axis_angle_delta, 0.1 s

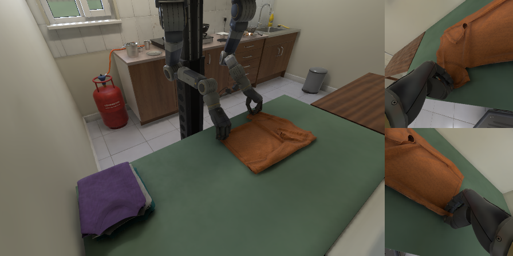R 378 -154 815, 2 0 -100, 100 -9 2, 10, tips 15 34 124, 21 57 125, 4 60 125, -13 58 122, -28 60 109. L 328 114 815, 3 1 -100, -90 -44 -3, 0, tips 16 -43 121, 21 -55 124, 4 -55 123, -13 -54 122, -28 -56 109. Base. Camera 829 -627 1354, -66 44 -61, 57 82 -2

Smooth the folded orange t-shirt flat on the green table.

right position: 0.1 0.0 -0.3; rotation: 0.18 0.98 -0.06 0.4; gripper: 0.2; thumb: 0.0 0.4 0.0; index: 0.0 -0.4 0.0; middle: 0.0 -0.4 0.0; ring: 0.0 -0.5 0.0; little: 0.0 -0.5 0.0
left position: 0.2 0.1 -0.2; rotation: 0.52 0.77 0.37 0.3; thumb: 0.1 -1.3 -0.5; index: 0.0 1.0 -0.4; middle: 0.0 0.2 -0.1; ring: 0.0 0.1 0.0; little: 0.0 0.1 0.0
base: 0.0 0.0 0.0
